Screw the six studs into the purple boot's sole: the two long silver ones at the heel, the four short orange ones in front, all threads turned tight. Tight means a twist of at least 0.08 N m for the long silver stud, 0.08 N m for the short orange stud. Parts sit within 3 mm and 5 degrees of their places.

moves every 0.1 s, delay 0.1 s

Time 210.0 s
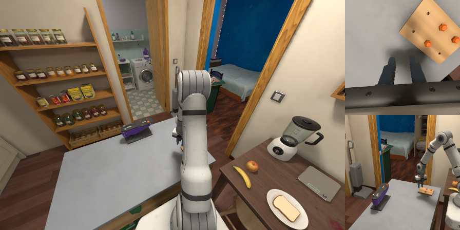C537 R519672383499600500594501467025e518535332

R534525489500482499500
R519520495500487499500
R508512498500493499500
hold
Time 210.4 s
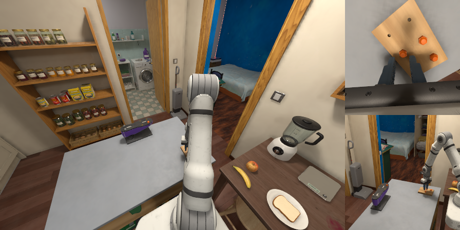C537 R532681379500600500599500490025e527539337

hold
R500500500500500500500
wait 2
R500505500
R500511501
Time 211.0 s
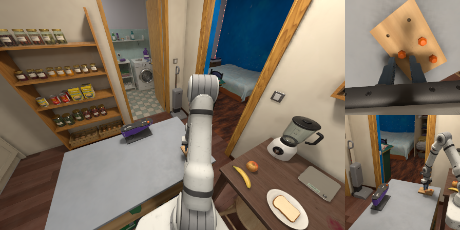C537 R532682379500600500600500491025e527540338

R500514501
R500514500
R500510500
R500506500
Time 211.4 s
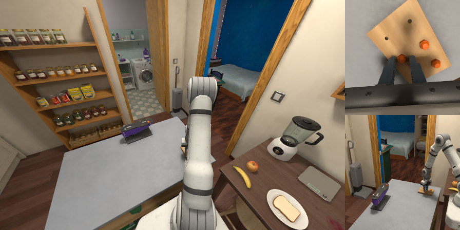C537 R532687379500600500600500491025e528543342

R500503500
hold
hold
R500499500500500500475
